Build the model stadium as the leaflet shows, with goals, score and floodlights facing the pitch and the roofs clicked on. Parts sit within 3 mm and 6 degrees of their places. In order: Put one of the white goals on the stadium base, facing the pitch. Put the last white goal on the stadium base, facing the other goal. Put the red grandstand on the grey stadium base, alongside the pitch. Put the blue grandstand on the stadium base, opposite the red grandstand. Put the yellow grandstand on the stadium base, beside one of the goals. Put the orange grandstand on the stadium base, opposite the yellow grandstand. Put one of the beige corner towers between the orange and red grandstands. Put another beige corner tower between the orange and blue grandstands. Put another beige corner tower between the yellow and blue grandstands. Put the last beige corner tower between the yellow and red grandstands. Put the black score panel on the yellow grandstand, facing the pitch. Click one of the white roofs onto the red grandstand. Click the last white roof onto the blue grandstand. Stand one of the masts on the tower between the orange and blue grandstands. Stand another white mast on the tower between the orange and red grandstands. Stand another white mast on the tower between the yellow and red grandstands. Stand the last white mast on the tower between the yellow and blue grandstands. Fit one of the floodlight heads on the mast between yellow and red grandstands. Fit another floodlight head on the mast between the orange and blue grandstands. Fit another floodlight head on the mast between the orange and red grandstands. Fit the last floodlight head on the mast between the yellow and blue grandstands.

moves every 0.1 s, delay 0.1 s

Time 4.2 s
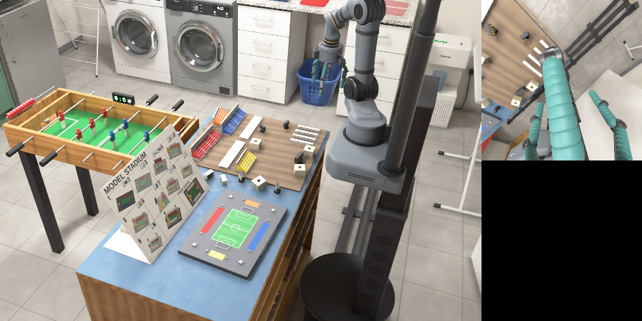C536 R591732699500600500540500592128e609630650

R500501500
R500506500e500506500
R500515500e500515500
R500522500e500521500
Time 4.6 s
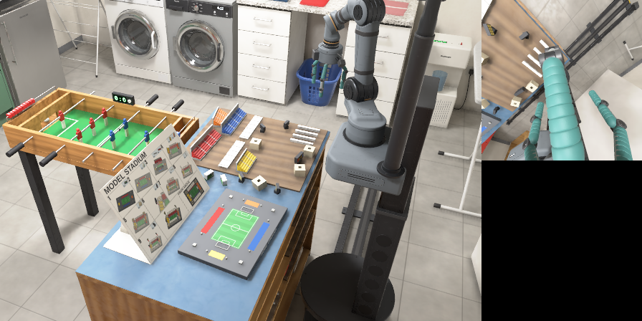C536 R591734699500600501539499592128e609631650

R500525500e500522501
R500525500e499521502
R500521500e500520500
R500514500e502520497
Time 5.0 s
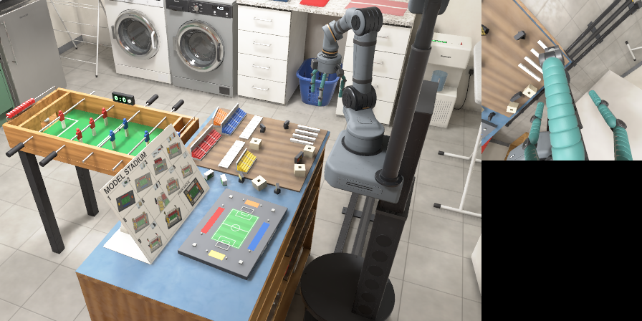C536 R591744699500600500539499592128e609640651

Re502512497
hold
hold
hold
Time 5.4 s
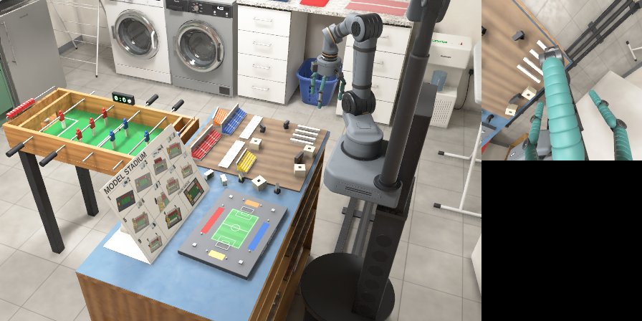C536 R591746699500600501540499592128e610646650

hold
R499495499
R496489499
R485487499
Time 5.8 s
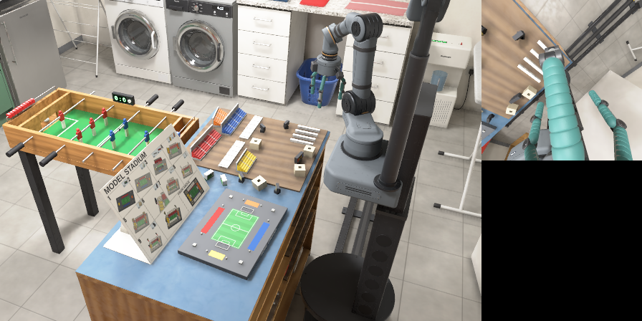C536 R591745699500600501540499592128e610645649

R473488499500499500494
R459494498
R449501497500499500491
R445505496500498500500
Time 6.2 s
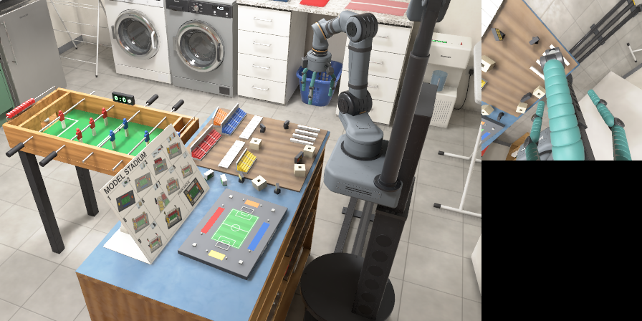C536 R577741698500600501539499592120e605645649

R445505496500498500496
R445505494500498501500
R445506494500499501495
R445507493500499501500
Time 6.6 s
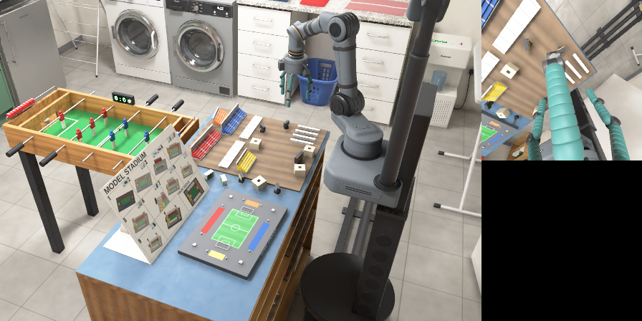C536 R553743696501600500536500593114e590647654

R445508492500498501495
R445508491
R446508489501498501495
R447508487501498501500
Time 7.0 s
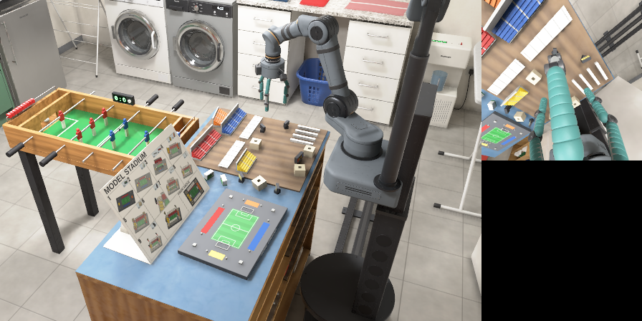C536 R529747693501600500535500594105e573651658

R448509484500498502494
R449510482500498502500
R450510481500498501494
R451510477501498501500
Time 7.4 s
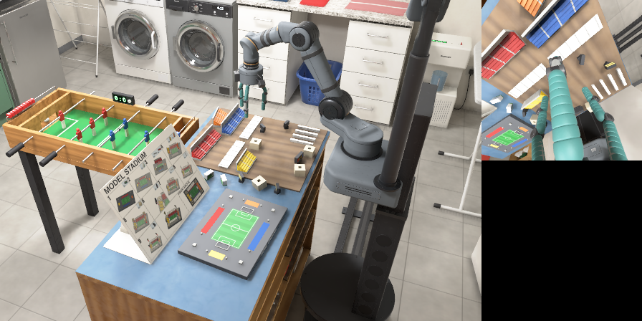C536 R507751686501600500532500595096e556657657

R453512474501498501493
R457512468500497501500
R460513465500497501492
R463514462
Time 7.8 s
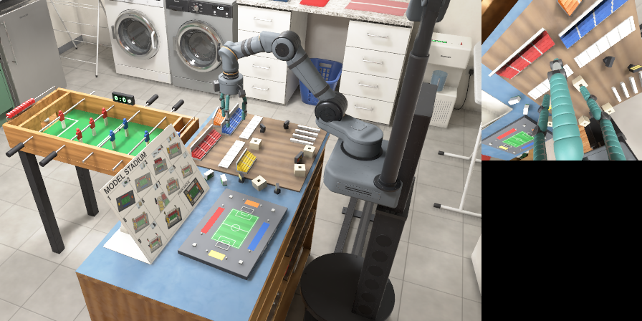C536 R487756673501600500528500596086e540664652

R466514459500498502492
R471514456500497502500
R475514453500497501492
R479515451
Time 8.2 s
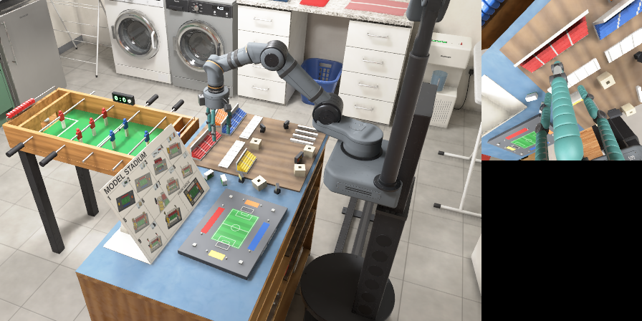C536 R474762655500600500525500597075e529669643

R482516450500498501493
R485516450500497501500
R487516451500498500496
R490517458500498500500
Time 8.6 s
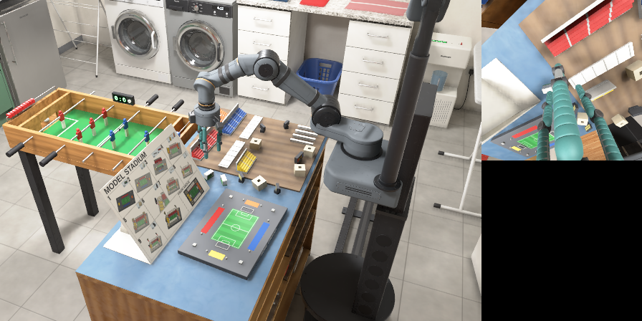C536 R466769634500600500522500598064e521673630

R493517467
R497513482
R498509492
hold
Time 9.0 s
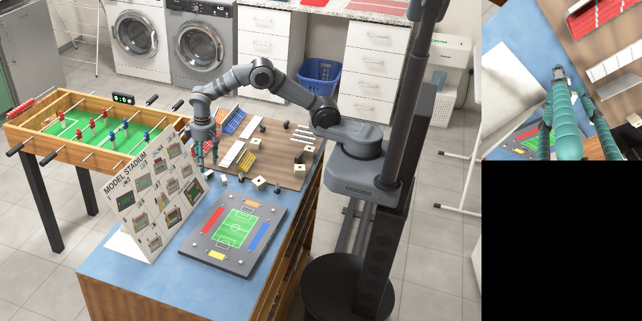C536 R463775622500600500521499598063e517677622

hold
R501500500
hold
hold
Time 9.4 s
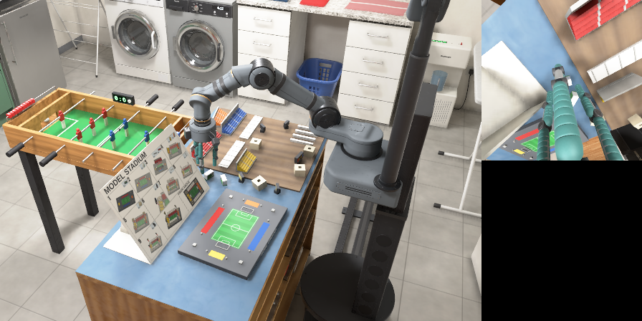C536 R463776621500600500521500598063e516677621

hold
R500502501
R500505501
R500510501
R500513501501500501500
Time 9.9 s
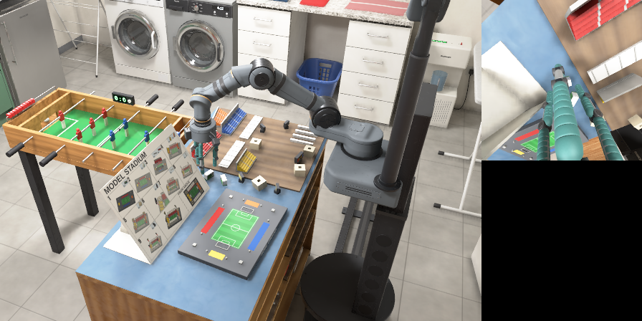C536 R463777622500600500521500598063e516678622

R501515501
R501514501e498509503
R500511501
R500507500
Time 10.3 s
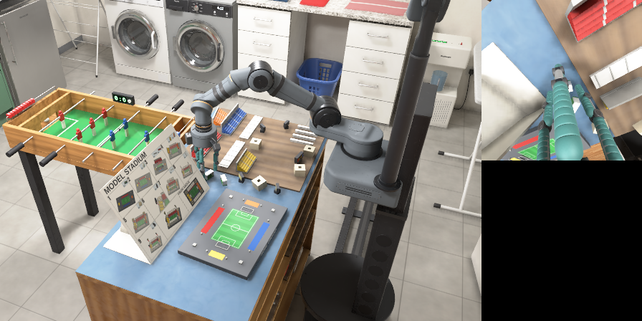C536 R463783622499600501521499598063e515680622

hold
hold
hold
R500500501500501500477
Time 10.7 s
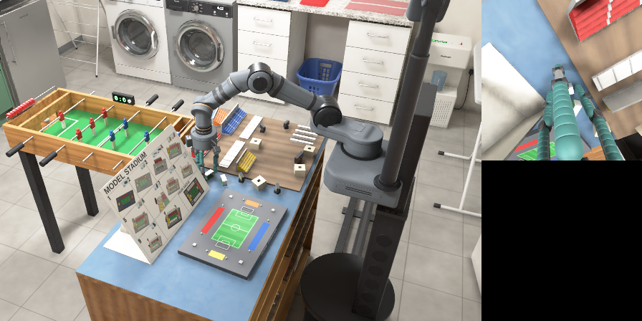C536 R463785622499600501521499598063e515681622

hold
R500500500500500500500
hold
hold
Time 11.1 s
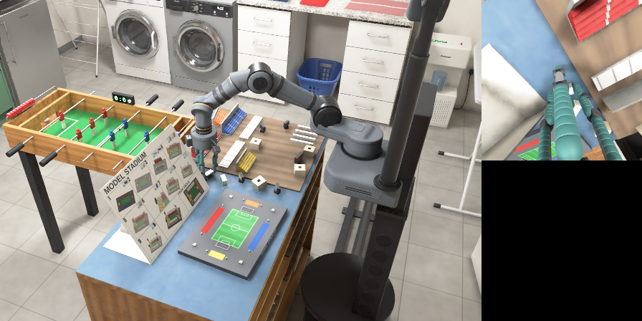C536 R463785622499600501521499598051e515681622

hold
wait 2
R500500500500500500490
hold
hold
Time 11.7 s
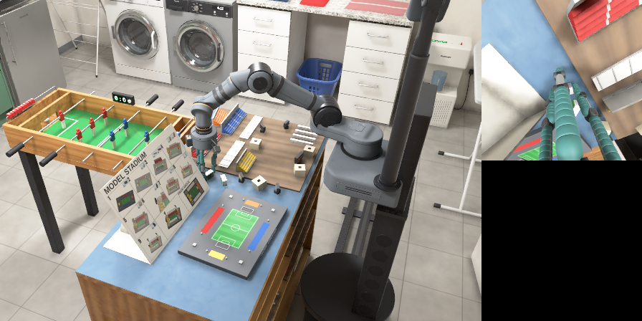C536 R463785622499600501521499598047e515681622

hold
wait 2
R501494499500499500500
R503487495500497500500
R508479487500493500500
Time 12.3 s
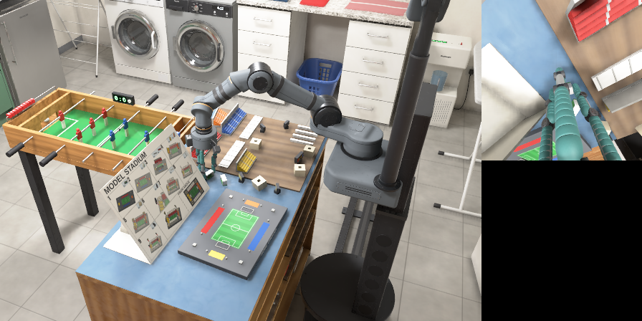C536 R464784622499600501521499598046e515681622

R514474477500488499500
R521474466500482499500
R525478458500477499500
R526482454500474499500
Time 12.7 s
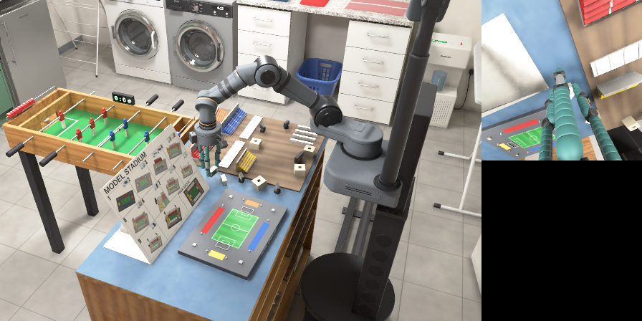C536 R469774613499600501503499600046e522672618

R526485451500474499500
R524488449500473499500
R521490448500472499500
R517493447500472498500
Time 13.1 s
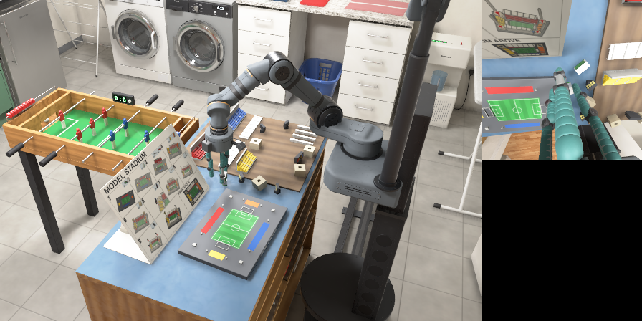C536 R480767592498600501465499594046e530665607

R514495446500473499500
R511497444499472499500
R508498444499472500500
R503501444500472500500
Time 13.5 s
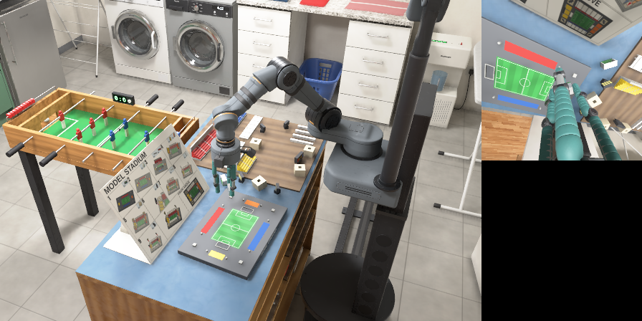C536 R486765568500600501430499571046e532664594

R500503444500472500500
R496505444499473500500
R494508444499473500500
R492512446499474500500
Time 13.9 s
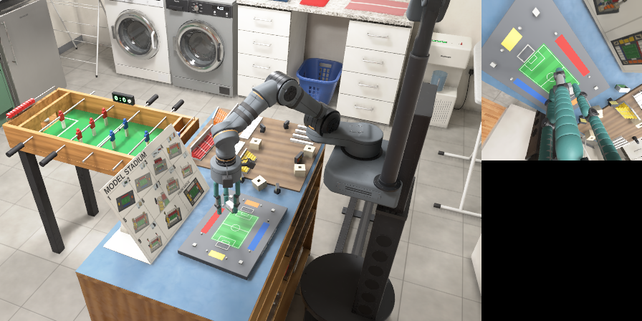C536 R486766544500600501407500536046e529670577

R491515448499476501500
R491518457499480501500
R493519468499484501500
R495516482499491501500
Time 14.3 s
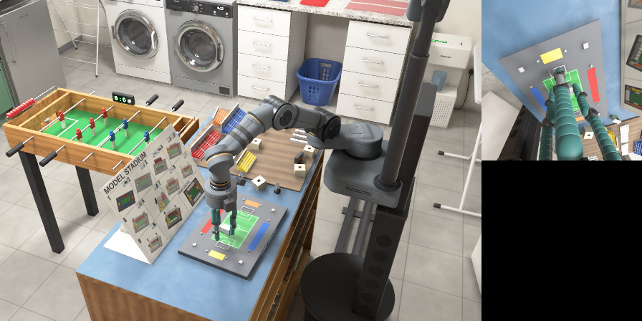C536 R483772523501600501400501501046e525682560

R497510493499497501500
R498504499499499501500
R500501500
hold
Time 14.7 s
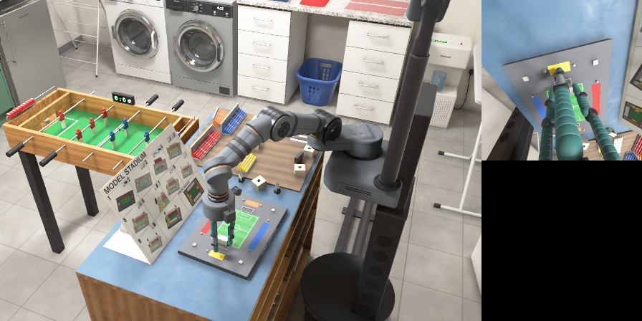C536 R481777518500600500400500492046e524687555

hold
hold
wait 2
R500501500
R499503500500501500500
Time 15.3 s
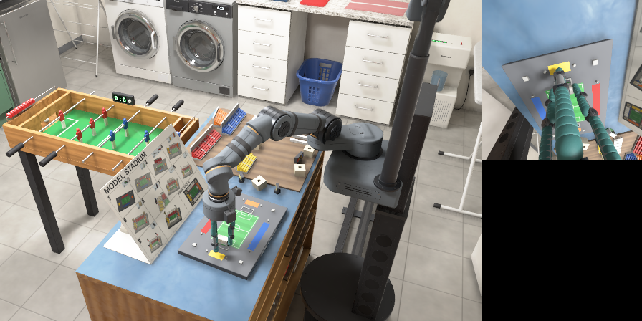C536 R481777517500600500400500492046e524687555

R499504500
R499505500
R499505500
R500505500
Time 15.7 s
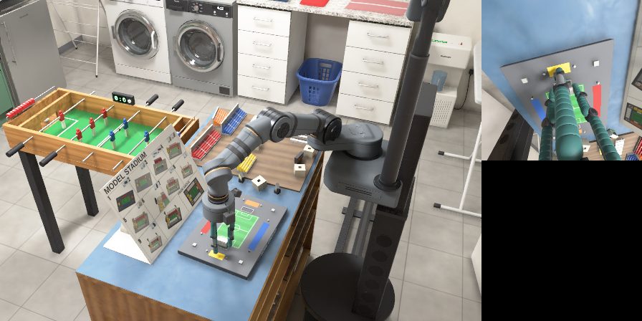C536 R481779517500600500400500493046e523688555

R500505500
R500505500
R500503500
hold
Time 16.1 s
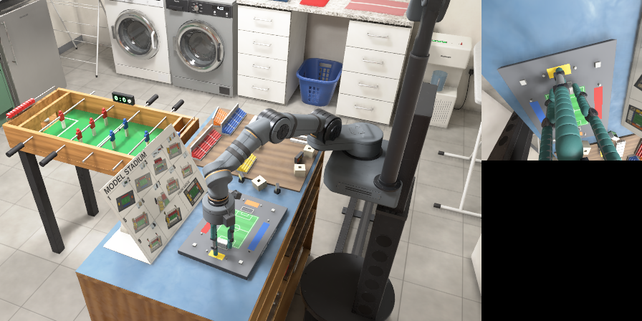C536 R481780517500600500400500493047e523689555

hold
R500501500500501500515
R500501500500501500511
R500501500500500500500
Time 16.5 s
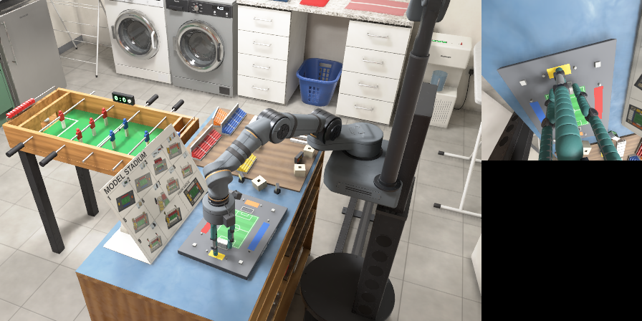C536 R481781517500600500400500494049e523689555

hold
hold
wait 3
R500494500
R500486501
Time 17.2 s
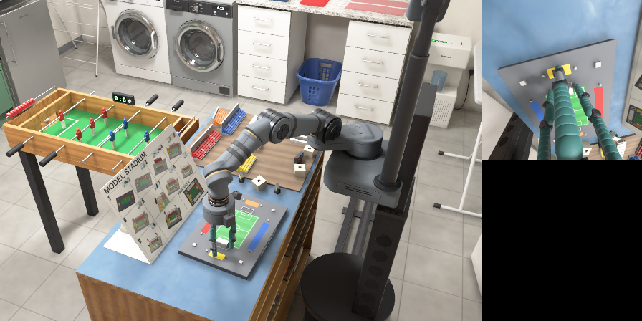C536 R481781517500600500400500494058e523689555

R500477506500501500500
R499473513500503500500
R499477527500507500500
R499484540500511500500
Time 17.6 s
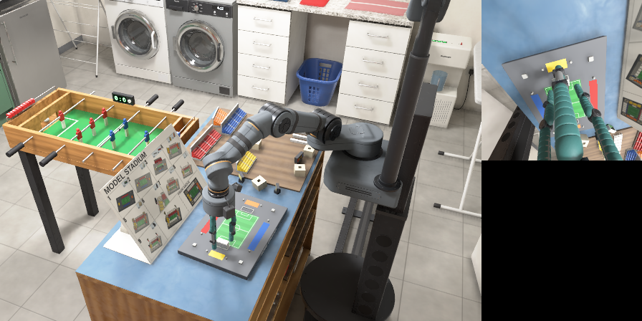C536 R481772520499600500400499496058e524683558

R498491550500513499500
R498496554501514499500
R498499555501514499500
R498500555500514499500
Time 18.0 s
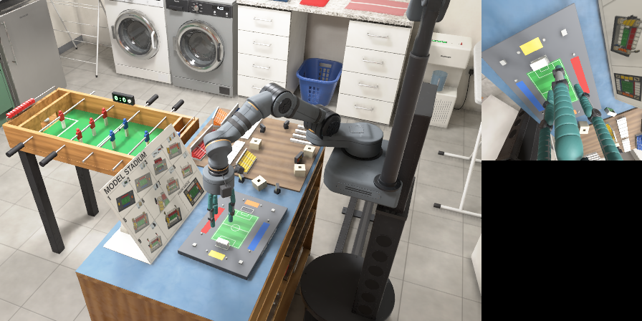C536 R480768540499600500401499514058e526674573

R498500556500515499500
R497501556501515500503e502493537
R497502555501515500500
R498503556500514499500
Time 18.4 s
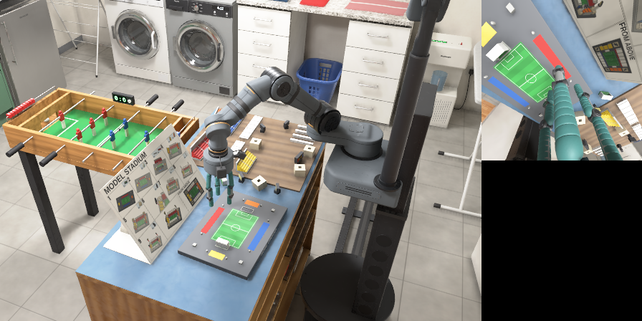C536 R479768564499600500406499535058e527669590

R498504556500514499500
R498506556500515500500
R498507554500515500500
R498508553500514500500
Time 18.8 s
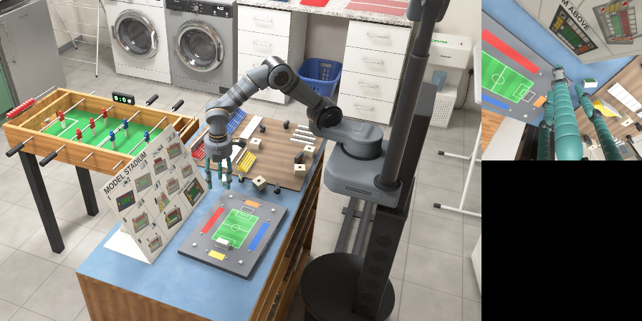C536 R478770588499600500416500555061e528667605

R498510545501511499500
R498512534501509499500
R498511520501505500500
R500509509500502500500
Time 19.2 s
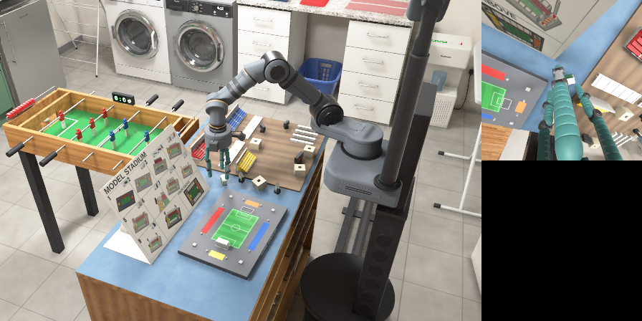C536 R478774607500600500427500569061e527668616

hold
hold
hold
R500500500
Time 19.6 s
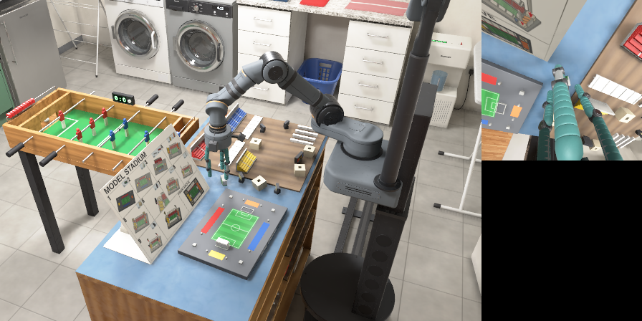C536 R478776610500600500428500570061e526669617

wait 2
R500502500500500501500
R500506500
R500510500
R500513499
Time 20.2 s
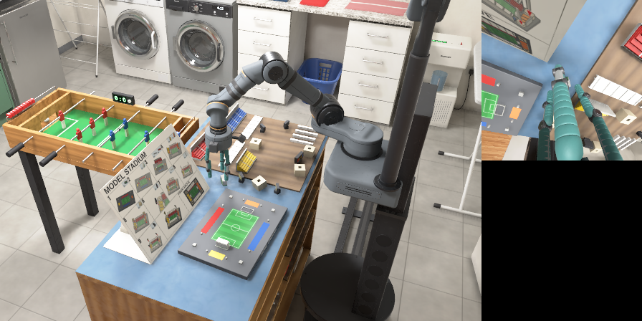C536 R478778610499600500428500570061e526669617

R500515499
R500515500
R500511500500500501500
R500507500
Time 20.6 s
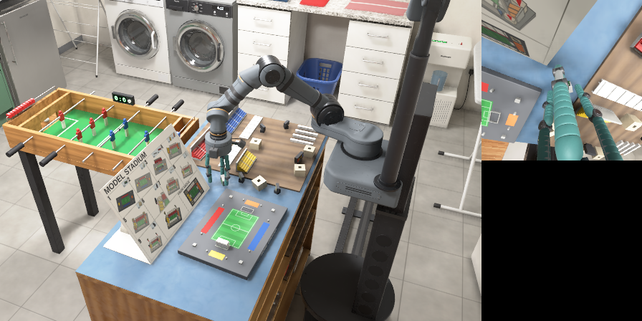C536 R478783610500600500428500570061e523672617

hold
hold
hold
R500500500500500500480
hold
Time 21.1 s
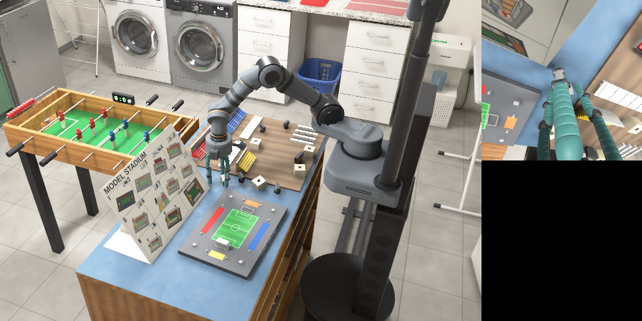C536 R478785610499600500428499570061e523673617

hold
hold
hold
hold
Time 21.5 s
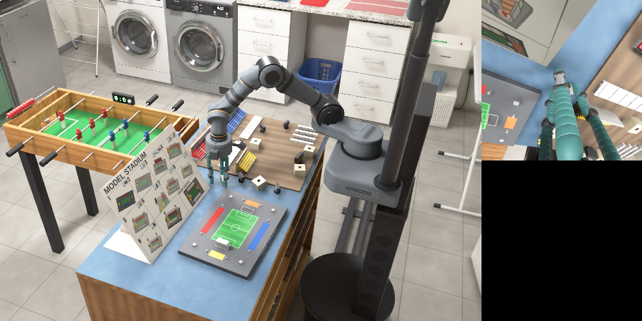C536 R478785609499600500428499570047e523673617

hold
R500500500500500500490
hold
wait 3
R500495499500499500500
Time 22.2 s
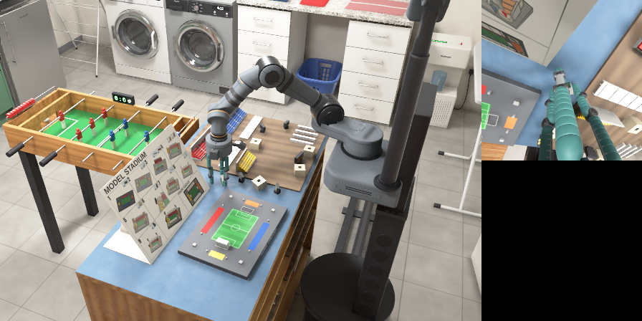C536 R478785609499600500428499570046e523673617

R502489496500498500500
R506483488500494500500
R511481479500490500500
R516483468500484499500
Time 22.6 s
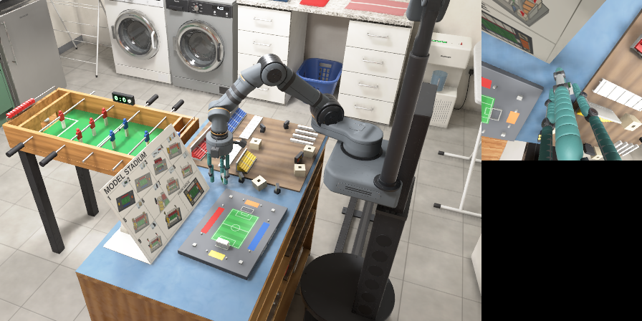C536 R479781607499600500426499567046e525670616

R520487461500481499500
R522490458500479499500
R523492457500478499500
R523494457500478499500
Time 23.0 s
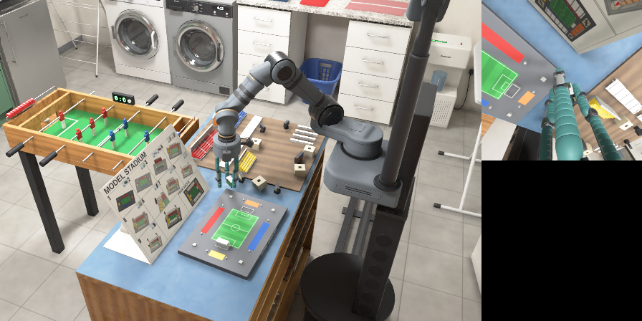C536 R487775592499600500410499544046e532665608

R522496457500479500500
R522499457500479500500
R521502459500479499500
R518506465500483499500
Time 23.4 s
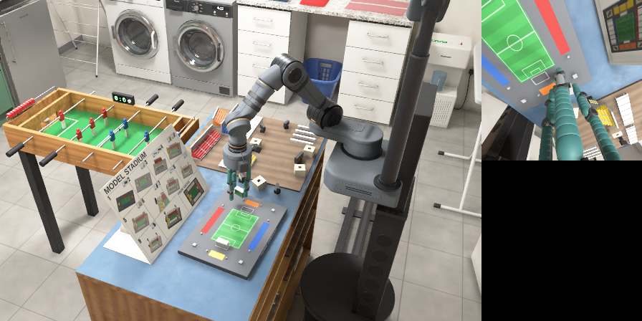C536 R496773573499600500401499513046e536662597

R513509474499487500500
R507509486499493500500
R503507495499497500500
hold
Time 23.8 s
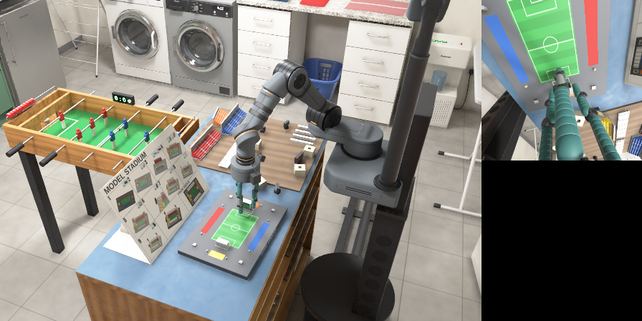C536 R502776561499600500400499493046e538664589

R500501500500500500500
hold
hold
hold
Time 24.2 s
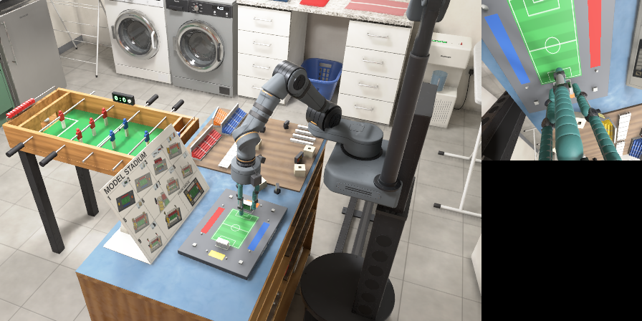C536 R502777561499600499400499493046e537664589

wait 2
R500501500
R500502500
R501504500
R501505500499500500500
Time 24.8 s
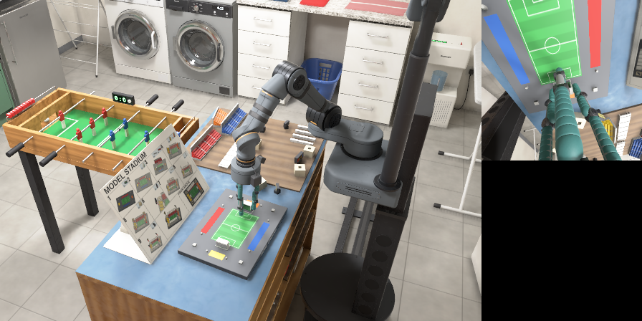C536 R502778561499600500400499493046e537664589

R500505500
R500505500
R500505500
R500500500
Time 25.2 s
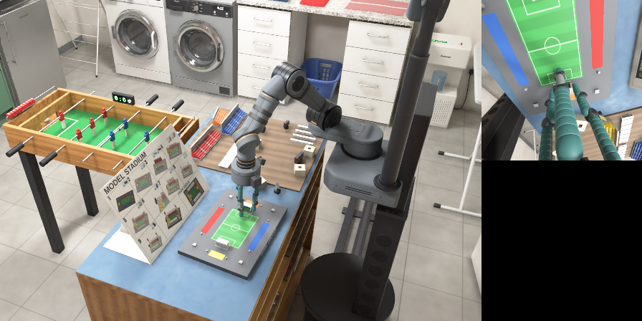C536 R502780561499600499400499493047e536665589

hold
hold
hold
hold
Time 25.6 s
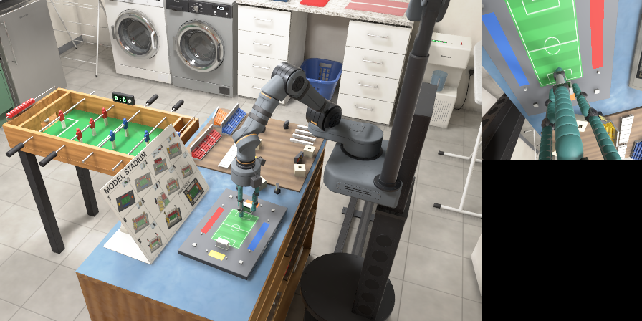C536 R502780561499600499400499493046e536665589

hold
hold
hold
R501501500
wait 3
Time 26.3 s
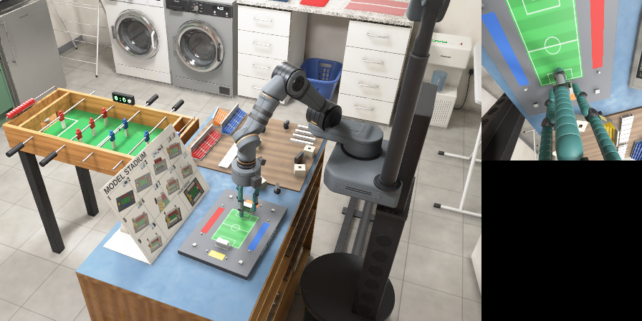C536 R502780561499600499400499493046e537665589

R500501501
hold
R499501501
R499501500
R499502499
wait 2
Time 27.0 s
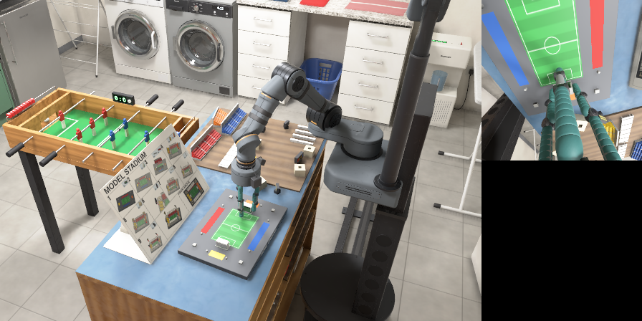C536 R502780561499600499400499493046e536665589

R500502499
R500502500
R500503500
R500504500
R500505500
hold
R499500500500500500500
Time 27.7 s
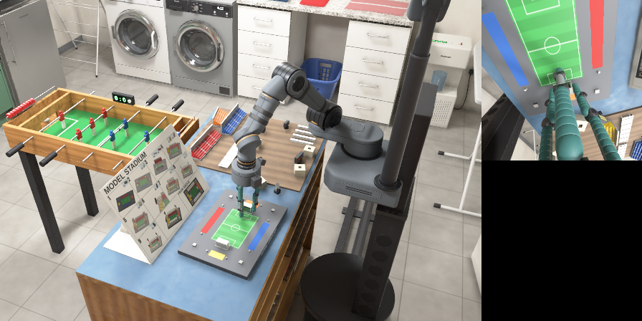C536 R502780561499600499400499493047e536665588

R500500500
hold
hold
hold
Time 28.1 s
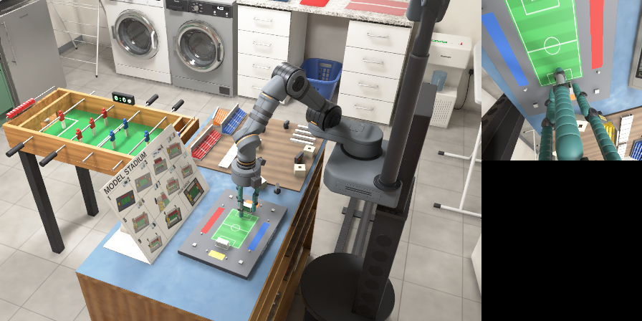C536 R502780561499600499400499493046e537665588

hold
hold
R500501499499500499500
hold
R501502499
